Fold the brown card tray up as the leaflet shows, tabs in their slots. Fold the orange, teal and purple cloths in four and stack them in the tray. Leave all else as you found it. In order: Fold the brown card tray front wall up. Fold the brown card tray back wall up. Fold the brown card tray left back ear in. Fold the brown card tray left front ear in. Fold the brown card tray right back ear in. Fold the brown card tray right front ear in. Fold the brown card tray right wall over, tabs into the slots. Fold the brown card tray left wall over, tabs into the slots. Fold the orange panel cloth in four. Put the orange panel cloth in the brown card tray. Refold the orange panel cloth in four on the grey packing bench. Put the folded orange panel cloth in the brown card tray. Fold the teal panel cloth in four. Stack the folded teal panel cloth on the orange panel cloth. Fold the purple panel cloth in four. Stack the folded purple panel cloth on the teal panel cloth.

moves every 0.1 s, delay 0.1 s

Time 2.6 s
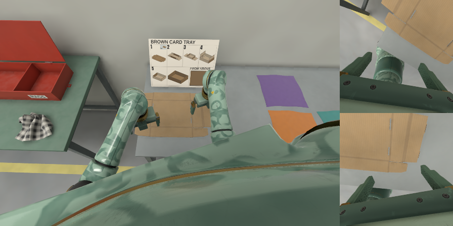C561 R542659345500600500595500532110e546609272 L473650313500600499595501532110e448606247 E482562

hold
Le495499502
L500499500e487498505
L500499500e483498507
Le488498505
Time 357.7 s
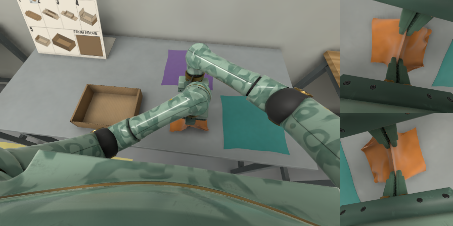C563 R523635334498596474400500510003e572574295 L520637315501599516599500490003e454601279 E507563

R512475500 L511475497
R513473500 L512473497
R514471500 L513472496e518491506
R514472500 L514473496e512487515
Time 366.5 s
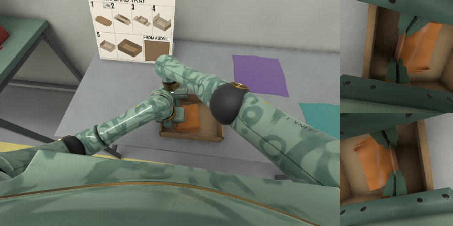C563 R510647335520594472403524509003e535569294 L507649317525596514597476490003e430604274 E507563

R501497500500500500517 L501498499500500500516
R501498500500500501500 L502497500500500502500
R501498499500500503500 L501497500500500503500
R499498499500500505500 L499497500500500505500
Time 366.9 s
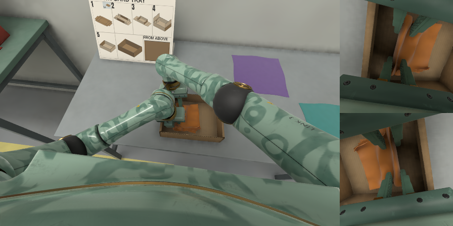C563 R510646335519594472403523509020e537569294 L507648316524596514597478490019e431604274 E507563

R497497499500500506500 L497497500500500506500
R495497500501500507500 L495497500501500507500
R493497500501500507500 L493497500501500507500
R493496500500500507500 L493496500501500507500
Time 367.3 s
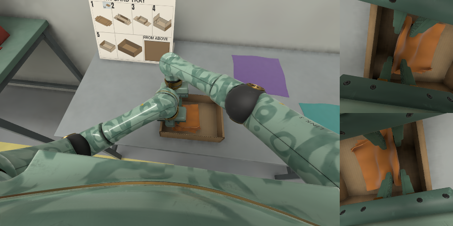C563 R508645335511596473401513509020e545572296 L506647316515598515599487490019e434603275 E507563

R493495500500500508500 L492495500501500508500
R493494500501500508500 L493494500501499508500
R495493500501501507500 L495493501501499507503
R497490500 L497490501500500504500
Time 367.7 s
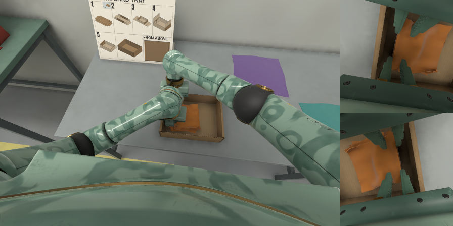C563 R505643336500597474400502509020e551573296 L502645317504599516600498491019e436603276 E507563

R499488500500500501503 L499487500
R500484500 L500484499
R502481500500500500503 L501481499
R504477499 L504478499e508498504
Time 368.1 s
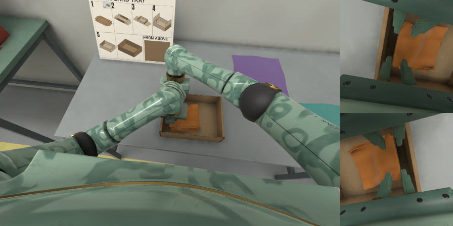C563 R505637336498597475400500510024e555572297 L502639317502599516600500490022e439603277 E507563

R505477499 L504478500500500500503
R503486499 L502486500
hold
R499499499 L500499500
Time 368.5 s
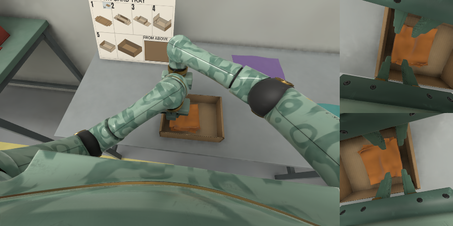C563 R506630336497597475400500510024e559570299 L503632317502599516600500490025e442603278 E507563

hold
hold
L500500499
hold
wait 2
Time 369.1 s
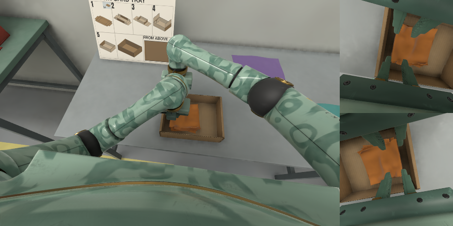C563 R506630335497597474400500510024e559570299 L503632317502599516600500490025e442603278 E507563

R508495503500501500503 L494495496500501501500
R516490506501503499504 L488490493500503501503e488498503
R520490506501503499500 L487490493500504501500e480494511
R520492503501504499500 L487491496500504501500e478490517
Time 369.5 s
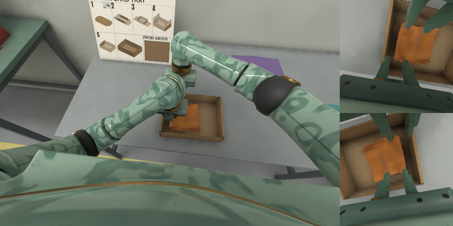C563 R511627337498597476401501512028e562569299 L500629315502599516599500487028e440603278 E507563

R521493500501510498500 L486493499499509501500e476486521
R523495498502515496500 L486495502499515502500e474482523
R524496497502517496500 L486496503499518503500e475479523
R524496496502518496503 L486496504498519503503e479483517
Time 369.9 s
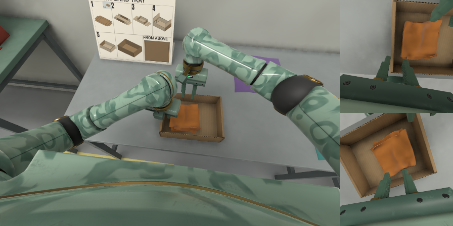C563 R520624337497598479404504529028e573568299 L494626315502599515596503471028e429597286 E507563

R524497495502518496500 L486496505498519503500
R522498494502518496500 L487497506498518503500
R519498495501518496500 L489498506499518503500
R515498496501517496500 L491499506499518503500
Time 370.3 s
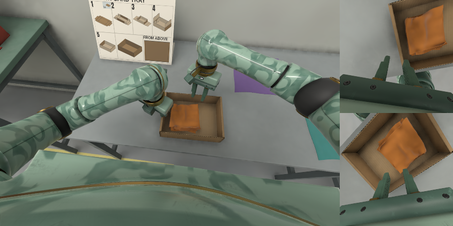C563 R530623336497599483416507554031e585567296 L488625317501599512584505445031e422591291 E507563

R511499496502517496500 L493499506498518502500
R508499496503518497500 L494499505498517501500e498500498
R507499496503518498500 L495500505499517501500
R506500495502518498500 L496500506499518502500
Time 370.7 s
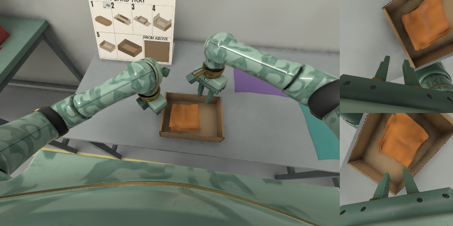C563 R535623334498599488435508575031e591565294 L485625320502600509566505425031e420591291 E507563

R506500495502518498500 L496500507498518502500
R506499495502517498500 L496499507498518501500
R506500494503517498500 L497499507498518501500e501501500
R504500494503518498500 L497499507499517501500
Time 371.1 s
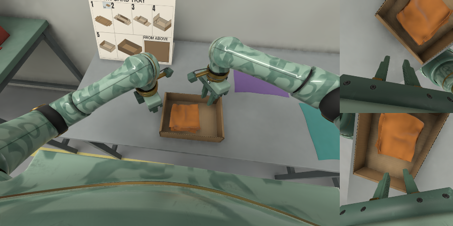C563 R538623332497600492457506590031e596565292 L484625323502600505542504410031e419590292 E507563

R504500494502518499500 L498500507499517501500
R503499494502517499503 L498500508499518502503
R503499493502517498500 L498500508498518502500
R502499493503518498500 L499499508498518501500
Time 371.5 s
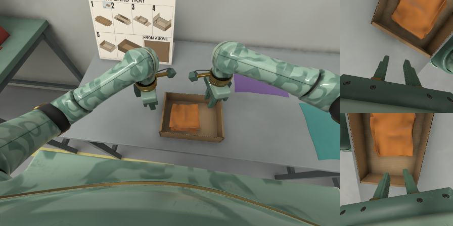C563 R539623330498600496483503599034e600564290 L483625326501600502516502401034e420589293 E507563

R501500493503518498500 L499499509499518501500e507501502
R501500493502516498500 L500500508499516501500
R500500495501510499500 L500500504499510501500
hold
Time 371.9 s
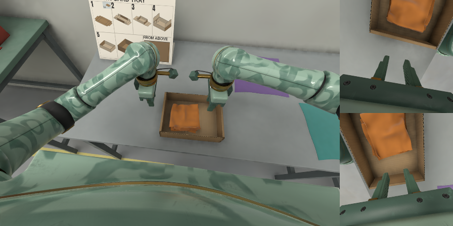C563 R540623327500600501509499600034e602563289 L482625330500600499491499400034e423589294 E507563

L500499500
R500499500
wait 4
L499500500
hold
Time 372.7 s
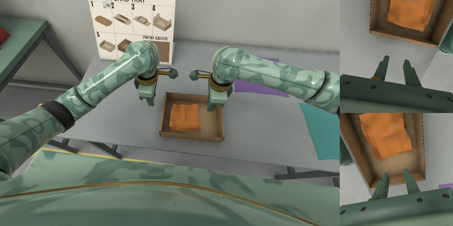C563 R540623327500600501510499600034e602563289 L482625330499600499490499400034e423589295 E507563

hold
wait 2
B500496500
B500491500
L502499499 B500486500
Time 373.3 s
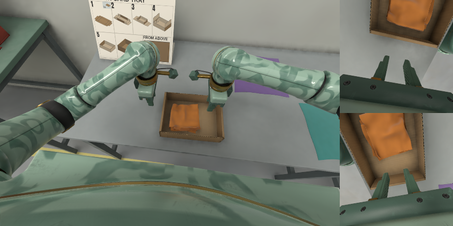C563 R540623327500600501510499600034e603563289 L482625330500600499490499400034e424589294 E507563

B500482500
B500478500
B500473500
B500469500
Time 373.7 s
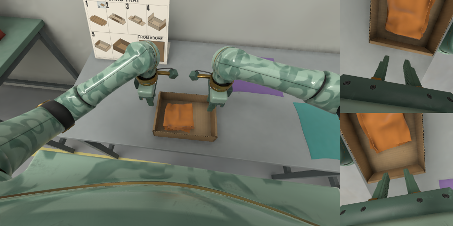C563 R540623327500600501510499600034e603563289 L482625330500600499490499400034e423589294 E507563

B500465500
B500461500
B500457500
B499454500
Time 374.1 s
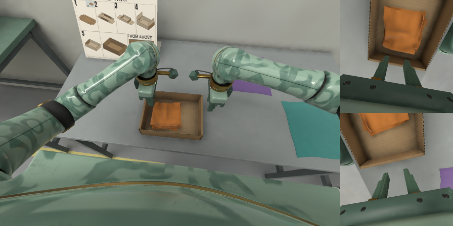C563 R540623327500600501510499600034e603563289 L482625330500600499490499400034e423589295 E507563

B499451500
B500448500
B500445501
B500443501
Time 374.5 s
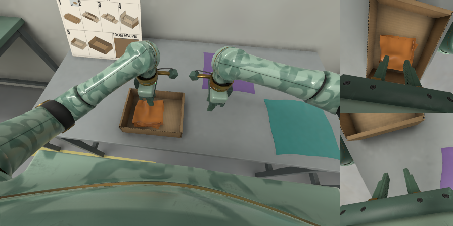C563 R540623327500600501510499600034e603563289 L482625330500600499490499400034e423589295 E507563

B500442500
B500441500
B500439500
B499438500
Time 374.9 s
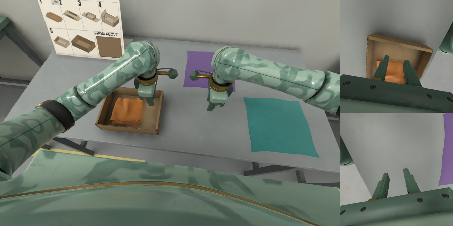C563 R540623327500600501510499600034e602563289 L482625330499600499490499400034e423589295 E507563

B499438500
B500438500
B500438500
B500439500
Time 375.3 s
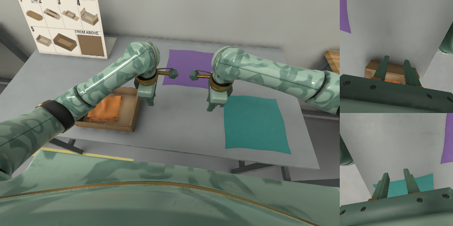C563 R540623327500600501510499600034e602563289 L482625330499600499490499400034e423589295 E507563

B500440500
B500441500
B500443500
B500445500
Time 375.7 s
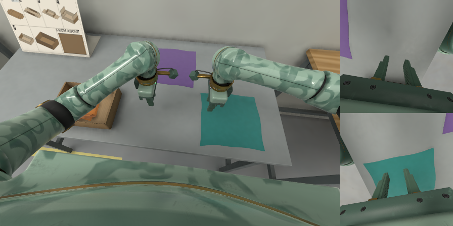C563 R540623327500600501510499600034e602563289 L482625330499600499490499400034e423589295 E507563

B499447500
B499450500
B500453500
B500456500
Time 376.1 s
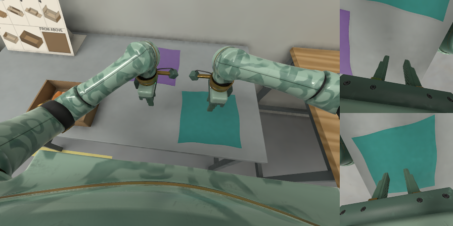C563 R540623327499600501510499600034e602563289 L482625330499600499490499400034e423589295 E507563

B500460500
B500463500
B500467500
B500472500
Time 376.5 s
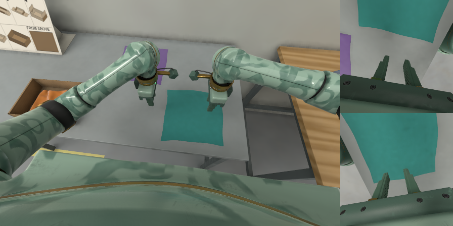C563 R540623327500600501509499600034e602563289 L482625330499600499490499400034e423589295 E507563

B500476500
B500480500
B500485500
B500490500
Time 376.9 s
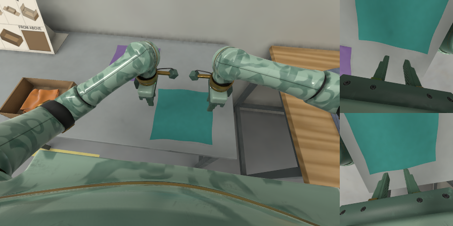C563 R540623327500600501510499600034e602563289 L482625330499600499490499400034e423589295 E507563

B500494500
hold
hold
hold
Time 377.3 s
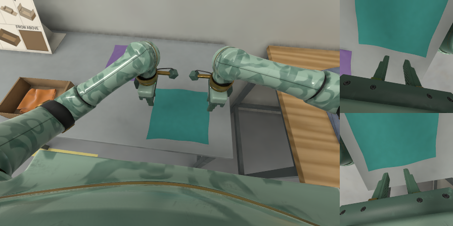C563 R540623327500600501510499600034e602563289 L482625330499600499490499400034e423589295 E507563

R500511501 L500511500
R501523503 L502523501
R501526503 L502527502
R501524503 L501525502
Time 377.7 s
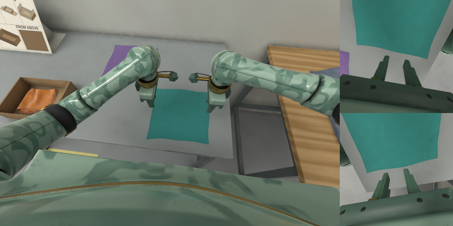C563 R540628328500600500510500600034e601566289 L483630331499600499490499400034e425591292 E507563

R501522503 L501523501e507511488
R501521503 L501521501e507509489
R500519502 L502519501
R500517501501500500500 L501517501
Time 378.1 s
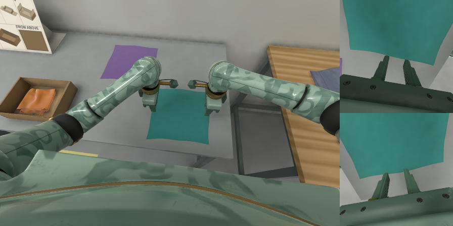C563 R540638329500600500510500600034e599571287 L483640331499600499490499401034e428596287 E507563

R501516500 L500516500
R500514501 L501514500
R500513500 L501513500
R500512500 L501512500
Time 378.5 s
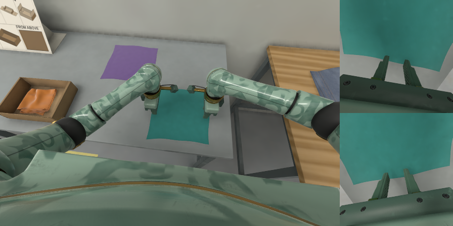C563 R541646330500600501510499600034e597575286 L484648332499600499490499400034e429597285 E507563

R500510500 L500510500
R500509500 L500509500
hold
L500501499
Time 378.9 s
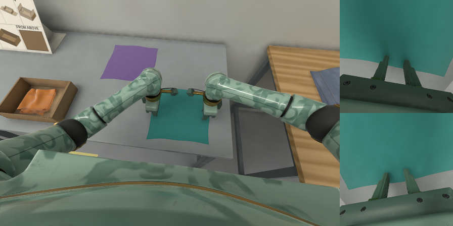C563 R541651330500600501510499600034e595577285 L484653332499600499490499400034e430598285 E507563

hold
hold
R500500500
R500502500 L500501500
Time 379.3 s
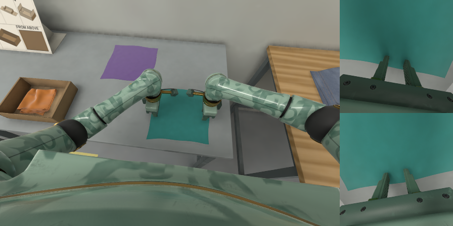C563 R541651330500600501510499600034e595577285 L484653332499600499490499400034e430598284 E507563

R500503499 L500503500
R500503499 L500503500
R500503499500500500497 L500503500500500499497
R500504499500500500509 L500504500500500499496
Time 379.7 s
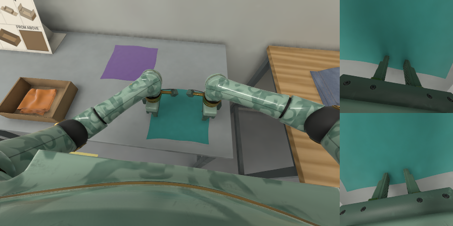C563 R541652330500600502510499600034e595577285 L484654332500600499490499401034e430598285 E507563

hold
L500504499500500500503
R500503500 L500503500
hold
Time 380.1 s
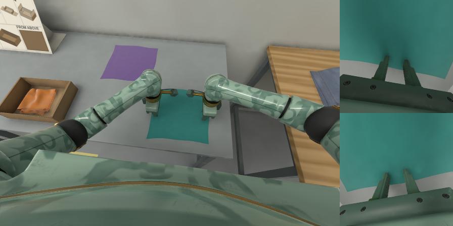C563 R541652330500600502510498600033e595577285 L484654332500600499490499401033e430598285 E507563

hold
L499503499
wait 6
R500503499499500500497 L499504499499499501496
hold
R500503499500500500497 L499504499500500500500
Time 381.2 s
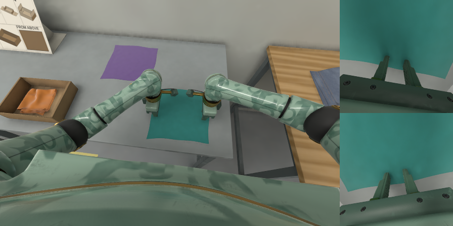C563 R541652330500600501510499600030e595577285 L484654332500600499491499400034e430598285 E507563

R500504499500500500490 L499503499
hold
R501503499499500500509
L500504500
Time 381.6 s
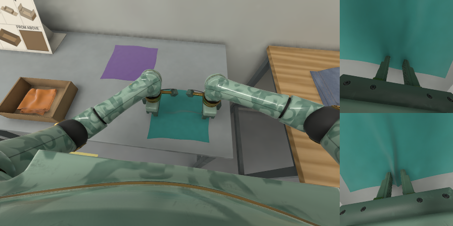C563 R541652330500600502510498600021e595577285 L484654332500600499490499400030e430598285 E507563

hold
R500503500500500500496 L499503500500500500495
hold
R500504499
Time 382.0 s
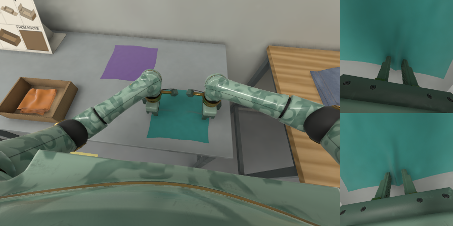C563 R541652330500600502510498600026e595577285 L484654332500600499490499400025e430598285 E507563

hold
R500503499499500500495 L499504500499500500496
hold
R500504500500500500495 L499504499500500500495
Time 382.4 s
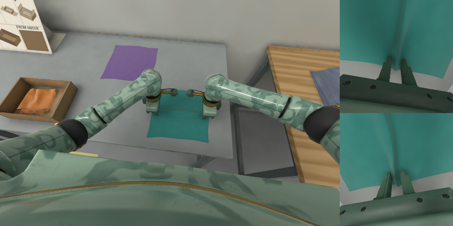C563 R540652330500600501510499600021e595577285 L484654332500600499490499400021e430598285 E507563

L499503499
R501503499500500500496 L499503499500500500495
hold
R500503499499500500496 L500504500499500501497
